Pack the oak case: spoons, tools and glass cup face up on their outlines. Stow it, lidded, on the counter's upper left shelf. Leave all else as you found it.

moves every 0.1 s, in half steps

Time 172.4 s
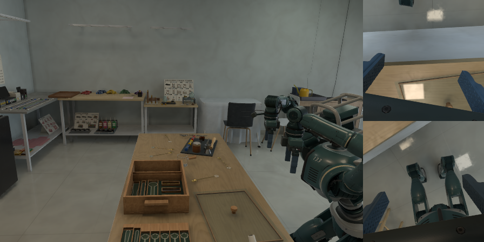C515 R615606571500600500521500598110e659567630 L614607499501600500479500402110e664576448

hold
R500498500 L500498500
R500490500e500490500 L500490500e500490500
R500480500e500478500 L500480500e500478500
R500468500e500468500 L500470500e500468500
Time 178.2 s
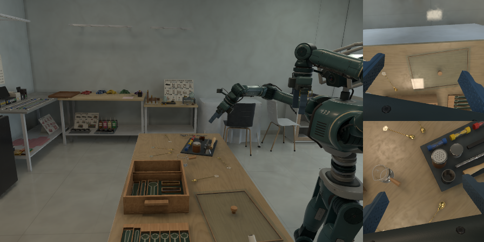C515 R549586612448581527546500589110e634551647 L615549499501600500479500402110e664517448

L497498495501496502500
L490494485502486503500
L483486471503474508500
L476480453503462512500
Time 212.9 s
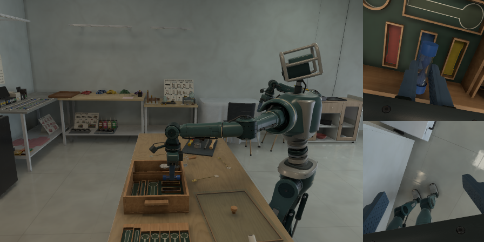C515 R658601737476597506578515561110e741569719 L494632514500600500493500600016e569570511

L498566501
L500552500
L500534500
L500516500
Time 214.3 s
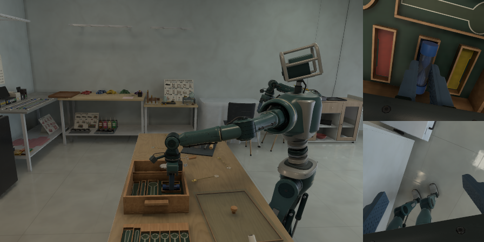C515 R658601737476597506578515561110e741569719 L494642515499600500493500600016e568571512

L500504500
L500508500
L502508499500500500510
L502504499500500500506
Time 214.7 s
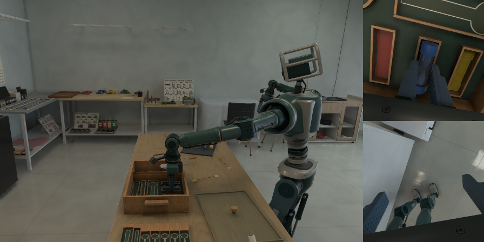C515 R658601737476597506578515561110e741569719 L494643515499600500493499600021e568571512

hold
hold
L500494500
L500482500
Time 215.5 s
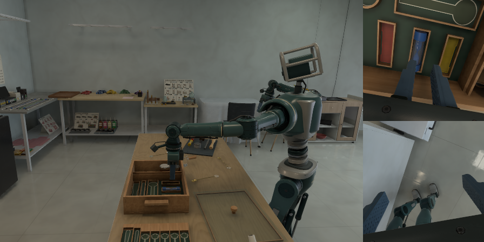C515 R658601737476597506578515561110e741569719 L495629519499600500497500600027e570569510

L512438583501526504500
L516462600501530504500
L517482609501532504500
L518494613502534506500
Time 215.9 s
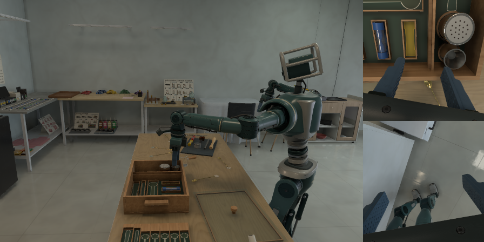C515 R658601737476597506578515561110e741569719 L498621540495600501519500598054e570569510

L516498614502534506500
L518500613502534506500
L519500615503534505500
L519498615503534505500
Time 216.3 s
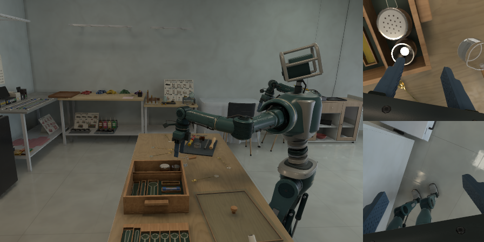C515 R658601737476597506578515561110e741569719 L502621564491600504543500590054e566571514

Re502500499 L519498615503534505500e467508537
L516498612503534505500
L516494614506536506500
L519498615505536504500
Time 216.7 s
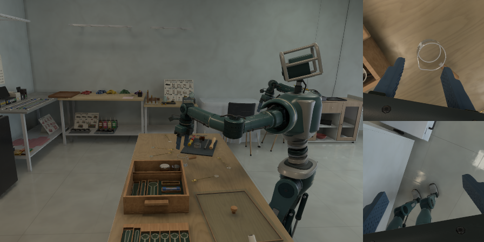C515 R658601737476597506578515561110e741569719 L505620588489599509565500576054e559573522

L519498615505534504500
L519498615505534504500
L519498615506534506500
L519498615505534504500
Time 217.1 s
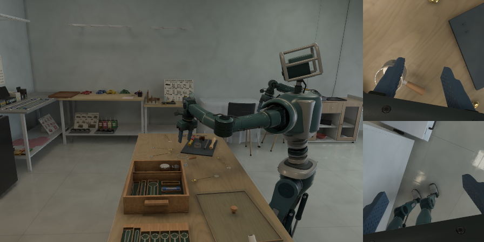C515 R658601737476597506578515561110e741569719 L509620612489598515581500558054e551575535

L519498615505534504500e471504572
L519498612507534503500
L519496612507534503500
L521498615507534503500
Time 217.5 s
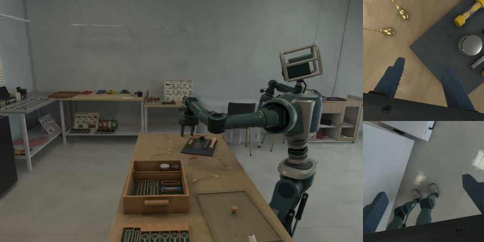C515 R658601737476597506578515561110e741569719 L513619636492597522593500536054e545576552

L521498615507534503500
L520498614507534503500
L520496614507534503500
L522496613507534500500
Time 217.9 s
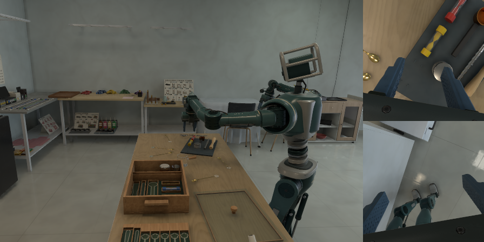C515 R658601737476597506578515561110e741569719 L518619660497596528599500511054e543577572

L522498613507534500500
L522498613507534500500
L523498610507532500500
L520498599507528500500
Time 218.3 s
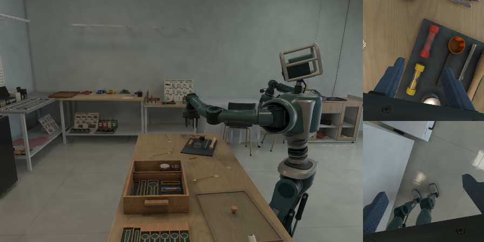C515 R658601737476597506578515561110e741569719 L522619683505595532599499487054e547577594

L514498579506524501500
L508498552503516501500
L503498527503508501500
L502498511
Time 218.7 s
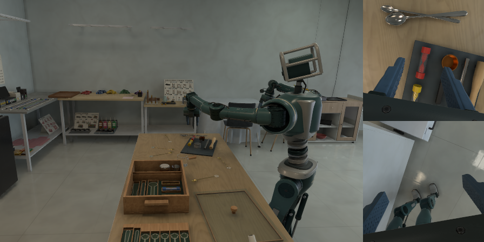C515 R658601737476597506578515561110e741569719 L524618693508594533597500477054e553575608

hold
hold
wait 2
L502512496500500500478
L507526493500502500500
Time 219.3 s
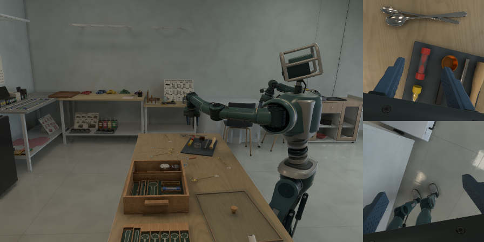C515 R658601737476597506578515561110e741569719 L524619693508594534597500477054e553575607

L507548493
L505564497
L503576498
L502576499
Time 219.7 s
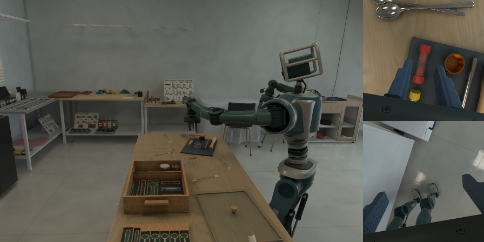C515 R658601737476597506578515561110e741569719 L526631692508594534597500476032e552582605

L500568500
L500554500
L500536500
L500524500
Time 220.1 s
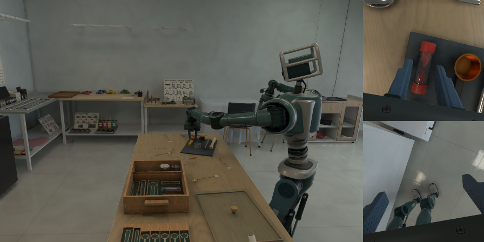C515 R658601737476597506578515561110e741569719 L526643692508594534597500476032e554587606

L500512500
hold
hold
L500500500500500500480
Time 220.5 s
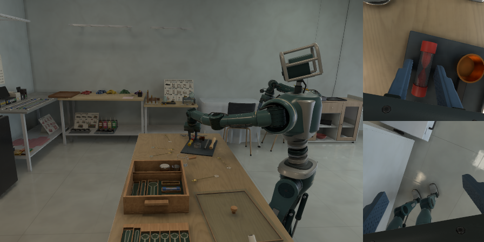C515 R658601737476597506578515561110e741569719 L526645692508594534597500476032e554588606

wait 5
L500500500500500500494
hold
hold
hold
hold
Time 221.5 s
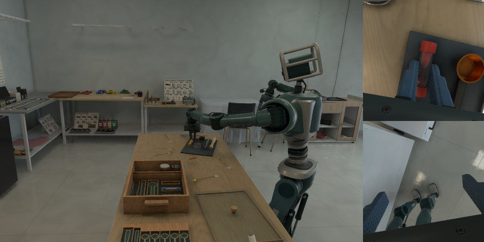C515 R658601737476597506578515561110e741569719 L526645692508594534597500476016e554588606

L500488500
L499470498
L498442494500498500500
L497420485500496500500
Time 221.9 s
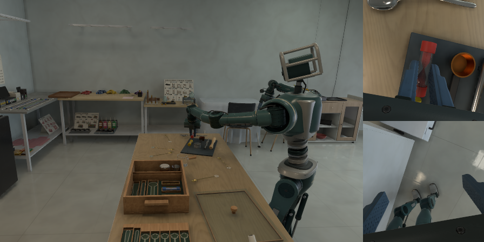C515 R658601737476597506578515561110e741569719 L526636691508594534597500477016e553585605

L493414461500490500500
L489422433499482498500
L484448407499474498500
L482474394499470498500
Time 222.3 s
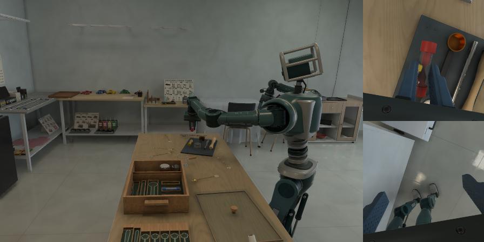C515 R658601737476597506578515561110e741569719 L523622676503594534600500492016e546580590

L481494385500468500500
L481500385500468500500
L481502385499468498500
L481500385499468498500
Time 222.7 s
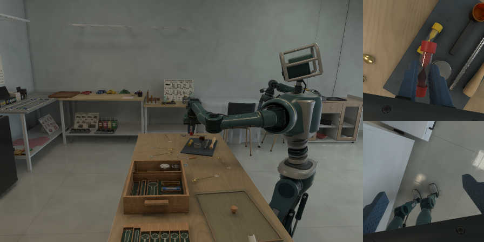C515 R658601737476597506578515561110e741569719 L519622652495594534599500515016e543580565

L480502383499468498500
L480502383500466500500
L481502385499466498500
L481500385499468498500
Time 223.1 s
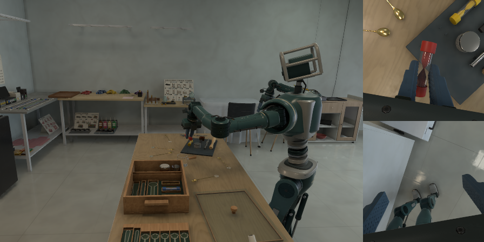C515 R658601737476597506578515561110e741569719 L515622628487594532592500539016e548579543

L481500385500470500500
L481500385500468500500
L481500385500468500500
L480500383500468500500
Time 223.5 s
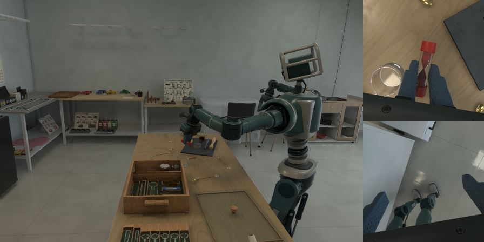C515 R658601737476597506578515561110e741569719 L511622604480594528581500559016e557575524

L483500384499468498500
L483500384499468498500
L483500384498468501500
L480500383498468501500
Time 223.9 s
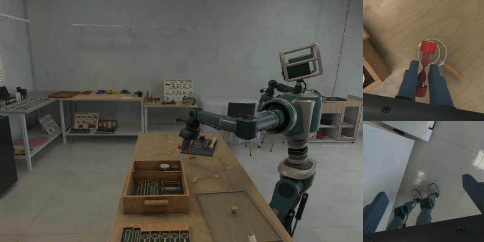C515 R658601737476597506578515561110e741569719 L508622579474594522565500576016e569569511

L481500385500468500500e553482457
L483500384500468500500
L483500384500468500500
L482500382499468498500
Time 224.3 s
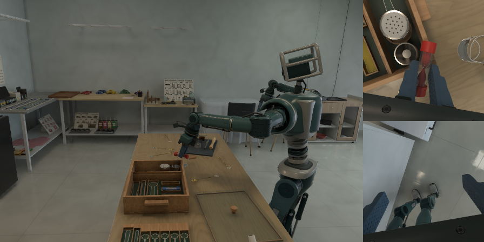C515 R658601737476597506578515561110e741569719 L504622555470594516545500589016e581565503

L482500382499468498500
L482500382498466501500
L485500383498466501500
L485500383500468500500e524498489
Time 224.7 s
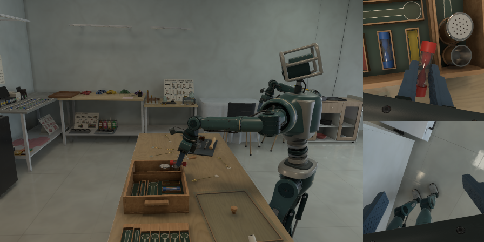C515 R658601737476597506578515561110e741569719 L500622530467594507522500597016e588562499

L483500384500468500500e514504493
L484500386500468500500
L486500392498470501500
L487500405498474501500
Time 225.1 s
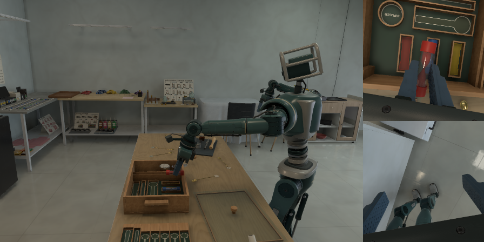C515 R658601737476597506578515561110e741569719 L497622506466594500500500600016e590562498

L491500432500480500500
L495500456500488500500
L497500481
hold
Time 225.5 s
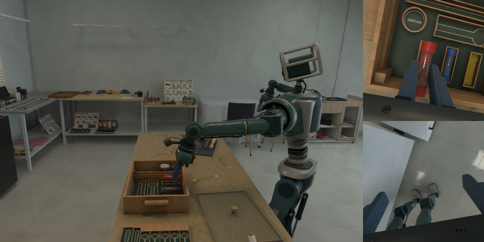C515 R658601737476597506578515561110e741569719 L496622498466594498493500600016e590562498

hold
hold
L496510505500498500500
L493522507
L493542507
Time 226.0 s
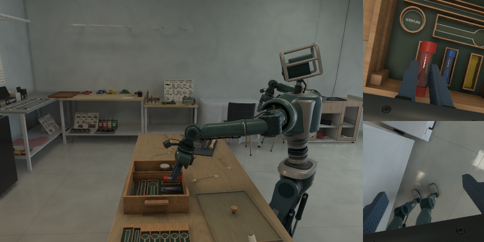C515 R658601737476597506578515561110e741569719 L495625499466594497492500600016e589563499

L494558506
L497566502
L498564501
L500550500
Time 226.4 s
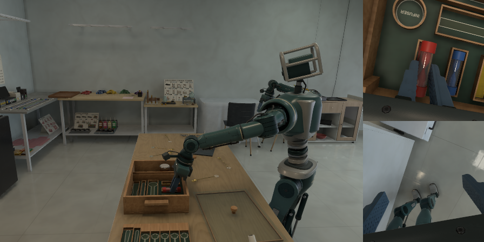C515 R658601737476597506578515561110e741569719 L495638500466594497492500600016e585564500

L502534499
L500516500
hold
hold
hold
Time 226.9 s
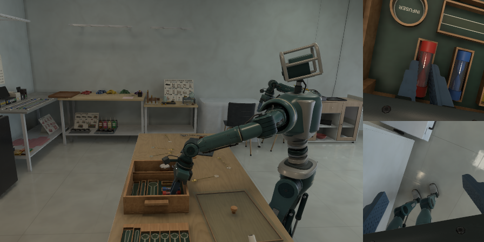C515 R658601737476597506578515561110e741569719 L495642500466594497492500600016e584565501

L502504499
L502508499500500500510
L500506500500500500506e497508499
Le502506499
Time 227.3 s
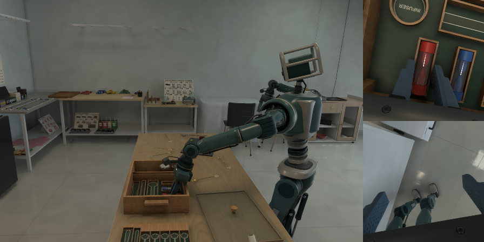C515 R658601737476597506578515561110e741569719 L495643500466594497492500600022e584565501

hold
L502498499
L500488500
L500472500
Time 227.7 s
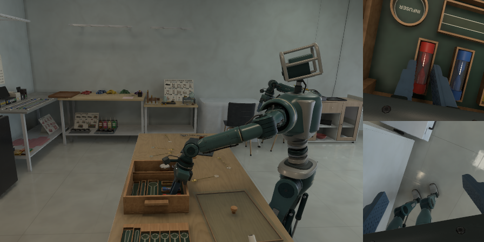C515 R658601737476597506578515561110e741569719 L495641500466594497492500600022e585565500

L500444500
L501420502500502500532
L504406521501506497500
L507410543501514497500e511496495
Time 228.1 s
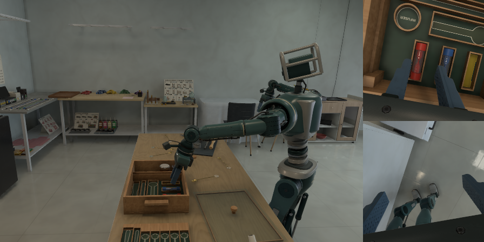C515 R658601737476597506578515561110e741569719 L495624503467594498495500600040e588563499

L510440577501522497500e503502498
L513470602499530496500
L514492615498534494500
L515498617498536494500
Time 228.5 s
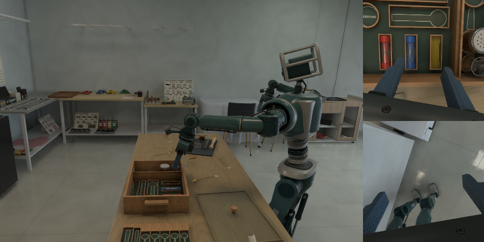C515 R658601737476597506578515561110e741569719 L498618523470595504517501599054e587563499

L515502617499536496500
L517502616499536496500
L517502616499536496500
L517500616498536494500
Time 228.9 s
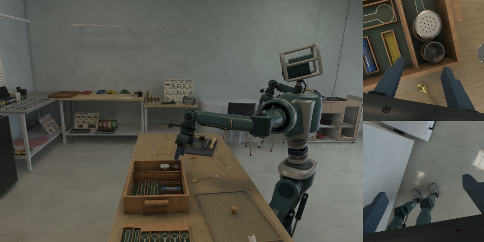C515 R658601737476597506578515561110e741569719 L501618548475596511542501591054e581564503

L517502616498534494500
L516502614498534494500
L517500616498536497500
L516500614498536497500
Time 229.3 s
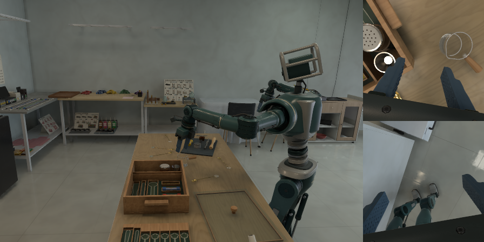C515 R658601737476597506578515561110e741569719 L505618572482597514564500577054e570569510

L516500614497536495500
L516500614497534495500e441524563
L519500615498534497500e444518568
L518500613496534498500e447516576
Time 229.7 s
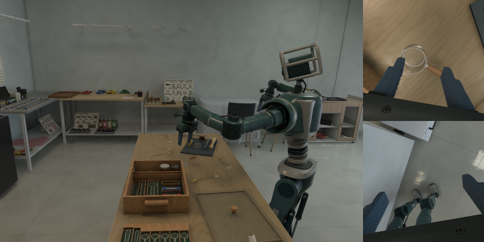C515 R658601737476597506578515561110e741569719 L509618596489598516581500559054e558574523

L516502612496536498500
L516502614496536498500
L516500612496534498500
L518500613494536499500
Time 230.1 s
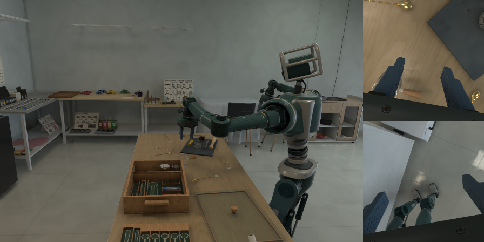C515 R658601737476597506578515561110e741569719 L512618620494599515593500536054e548577542

L518500613494536499500
L516502614494536499500
L515500613496534498500
L516500612497534499500
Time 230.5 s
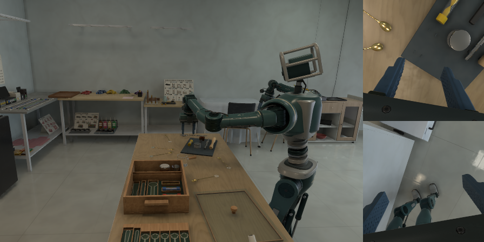C515 R658601737476597506578515561110e741569719 L515618644500599512599499510054e543578566

L516500612496534501500
L515502610496534501500
L515500603496532501500
L514500589497528502500
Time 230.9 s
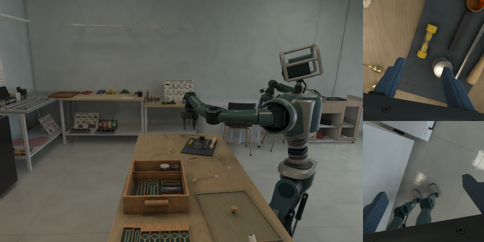C515 R658601737476597506578515561110e741569719 L519619666502600507599499486054e546576591

L510500565498522501500
L503500541499514503500
L501500519
hold
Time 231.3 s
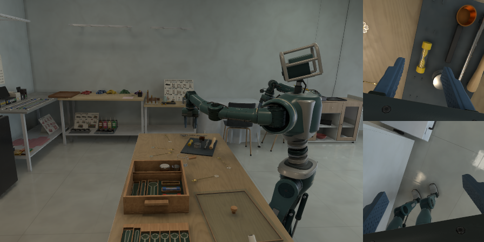C515 R658601737476597506578515561110e741569719 L520618674501600507597500477054e550574602

hold
hold
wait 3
L499502498
hold
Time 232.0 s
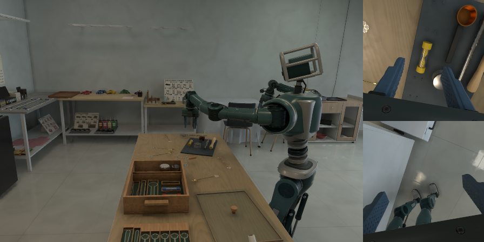C515 R658601737476597506578515561110e741569719 L519619673501600507598500478054e550574602

hold
hold
L501510494497500499478
L502524489496502501500
L501546480491502501500
